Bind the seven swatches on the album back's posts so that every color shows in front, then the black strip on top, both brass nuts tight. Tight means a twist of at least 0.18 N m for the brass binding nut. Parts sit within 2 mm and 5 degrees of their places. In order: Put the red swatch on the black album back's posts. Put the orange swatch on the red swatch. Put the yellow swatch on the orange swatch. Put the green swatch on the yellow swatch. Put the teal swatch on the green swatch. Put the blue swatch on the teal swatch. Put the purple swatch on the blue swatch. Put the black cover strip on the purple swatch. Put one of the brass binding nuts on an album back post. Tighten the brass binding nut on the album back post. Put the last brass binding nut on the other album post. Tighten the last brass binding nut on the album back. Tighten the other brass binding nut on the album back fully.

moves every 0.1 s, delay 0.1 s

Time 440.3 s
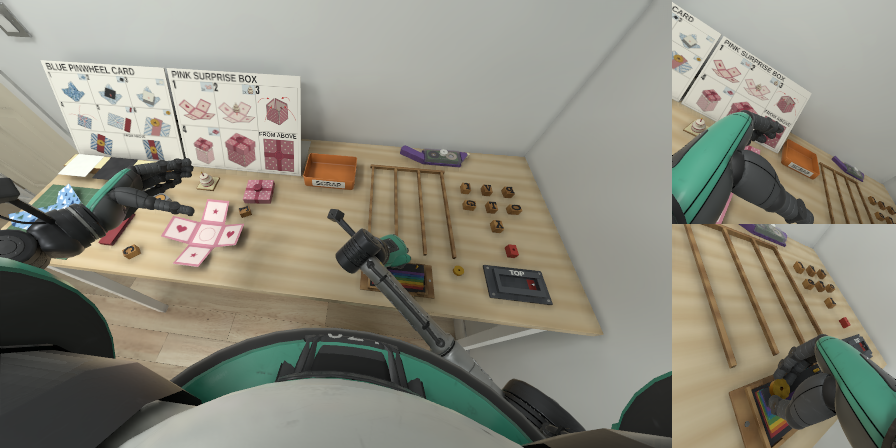C557 R530643314500600500584500555019t516530624i524563625m506564625r489543556l478542551e564603235 L432583326588533533533505406096t515512623i521394624m504394625r487393622l472396602e421592209

R500498499500494499500t500499500i500500499m500501500
R500499499499472500500t500499500i499501500m500501500e532495495
R501500499499451500500t499498500i499502500m500502500
R501500499500441500500t499497500i500502500m500503500e569480493
R501500499500439501500t499497500i500503500
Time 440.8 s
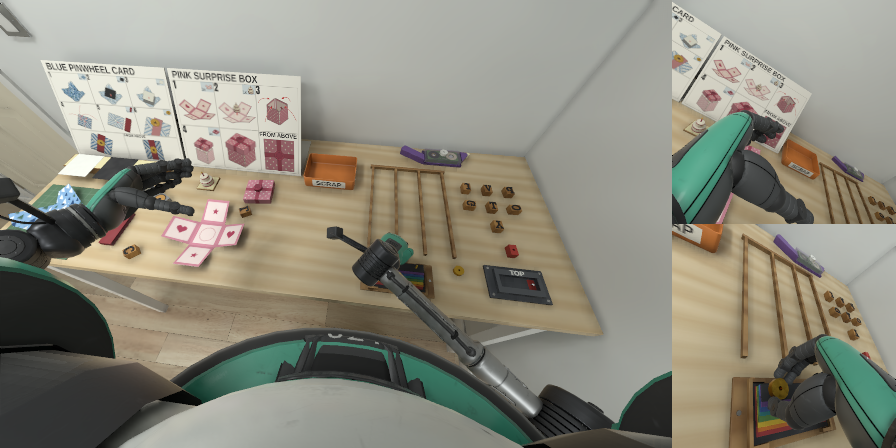C557 R530643314501600499551500586024t516527624i523566626m506567626r489543556l478542551e575602233 L432583326588533533533504406096t515512623i521394624m504394625r487393622l472396602e421592209

R501499500500439501500
R500499500499439501500
R500499500499439501500e550456523
R502499500500441501500r500500503l500499501
R503498501500446502500i500501500r500499504l501498505
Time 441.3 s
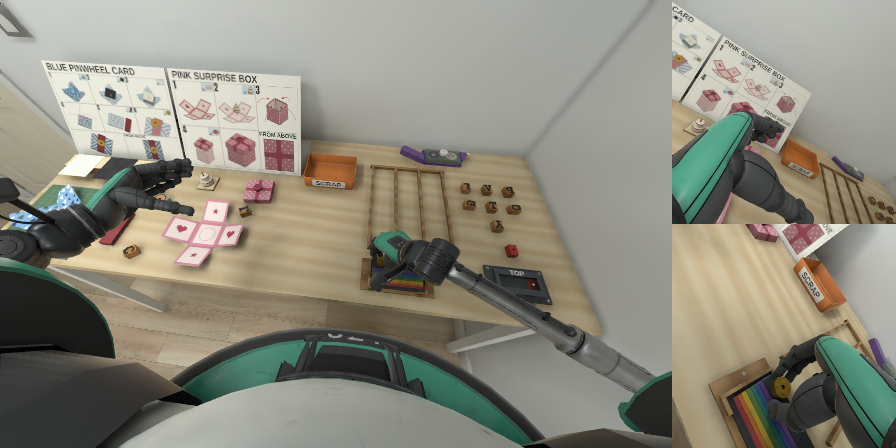C557 R530644313502600500449501586028t515525624i523568626m506569626r489543556l478542551e605585237 L432583326588533533533505406096t515512623i521394624m504394625r487393622l472396602e421592209

R502499501499450502500r501497505
R501499502499451502500
R501498502499451501500r500499503l500500502
R500498502499450501500l500500502
R500499501499446501500
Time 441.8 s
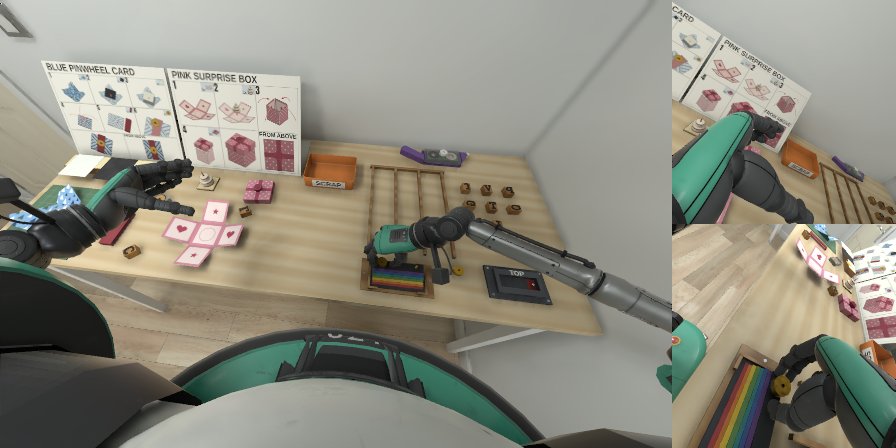C557 R531644313501600500401501514029t515525624i524569626m506569626r490540562l478539557e611572253 L432583326588533533533505406096t515512623i521394624m504394625r487393622l472396602e421592209

R499499500499442501500
R499499500499439501500
R499499501499439500500r500500501e461496543
R499499501499439499500r500500502l501500501
R500498502500439499500e460488538
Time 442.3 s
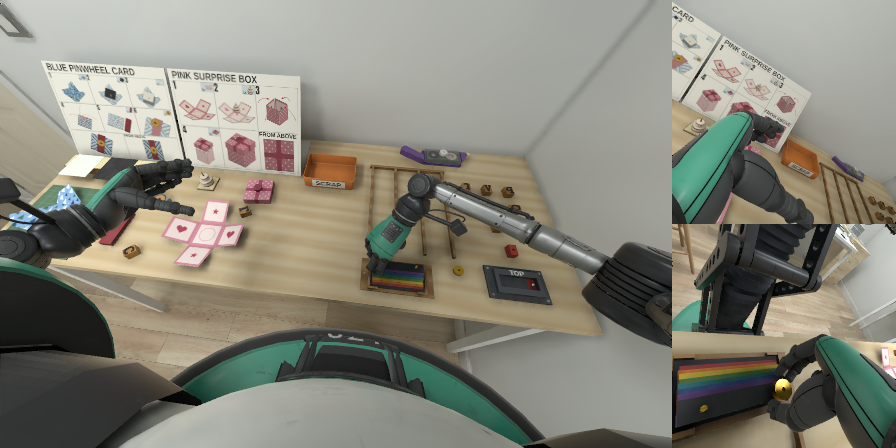C557 R531644313499600501437500422029t515525624i524569626m506569626r490540564l478539558e596573272 L432583326588533533533505406096t515512623i521394624m504394625r487393622l472396602e421592209

R500498501500439499500r500500502l500500501
R500498501500440498500
R499499501500440498500l500500501e469489521
R499498502500446499500e477485518
R499498502500467499500
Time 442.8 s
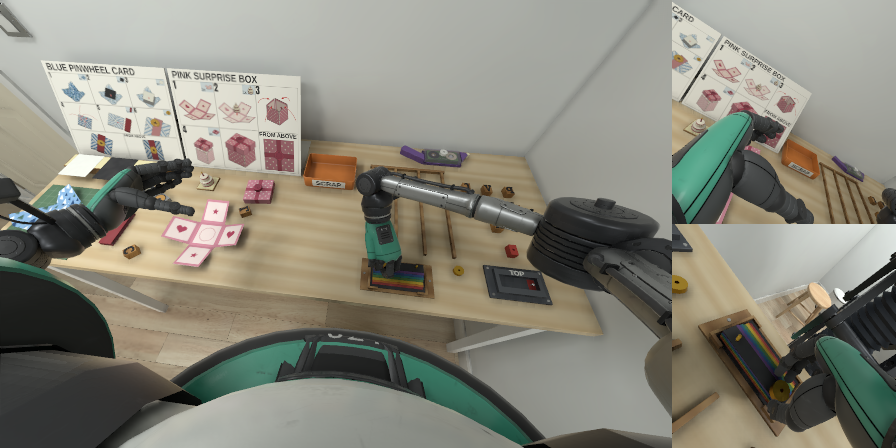C557 R531643314499600500537500407029t515525624i524569626m506569626r490540566l478539559e579567286 L432583326588533533533504406096t515512623i521394624m504394625r487393622l472396602e421592209

R500499501
R500500500500499499500
hold
Rt500504500i500495500m501495500
Rt500505500i500494500m501494500
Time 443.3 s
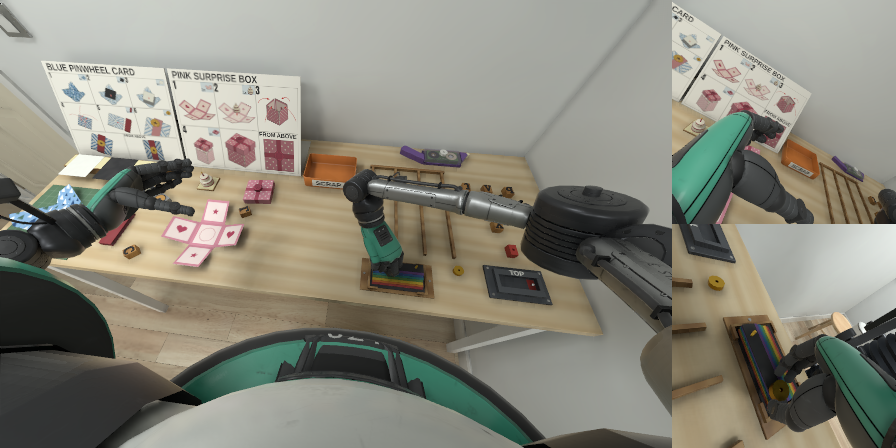C557 R531643314500600500554500416029t515525624i524569626m506569626r490540566l479539560e576565289 L432583326588533533533505406096t515512623i521394624m504394625r487393622l472396602e421592209

Rt500501500i500499500m500499500
Rt501511497i499495498m499495497r500500499l500500499
R500500500500507500500t502520494i499491497m499490496r500500497l501500497
R501501499500528500500t502523492i499489496m500489495
R501502499500549500500t502517495i499492498m500491497r500500497l501501497e519507490
